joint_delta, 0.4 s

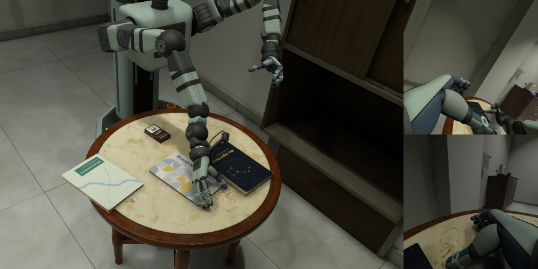R joints 111 -9 -5 73 29 18 89, 732 -265 562, 76 16 -63, 34 -93 17, 81, tips 15 -10 103, 18 89 104, 3 90 105, -10 90 103. L joints 139 40 12 117 -44 10 9, 535 90 757, 10 -99 -13, -99 -9 -7, 81, tips 13 10 103, 18 -89 104, 3 -89 105, -11 -90 102. Torso joints 339. Camera 1216 -830 1340, -57 56 -61, 64 76 10

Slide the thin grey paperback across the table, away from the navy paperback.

R583492489662463524491500t493499499i500500500r500500499 L500499500500501500501500
